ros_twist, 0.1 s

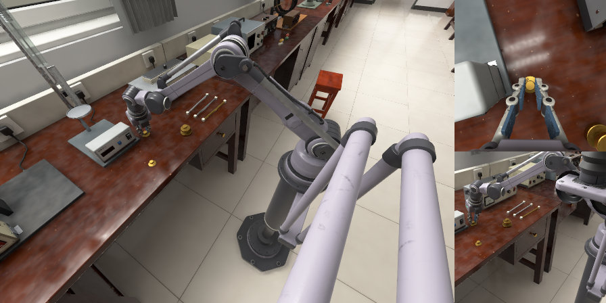R 668 112 30, 37 -11 -92, -31 -95 -1, 18. Camera 41 415 582, 34 -55 -77, -85 -53 0

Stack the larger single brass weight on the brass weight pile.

twist: {linear: {x: -0.017, y: -0.011, z: 0.100}, angular: {x: 0.00, y: 0.00, z: 0.00}}
gripper: {position: 0.000}
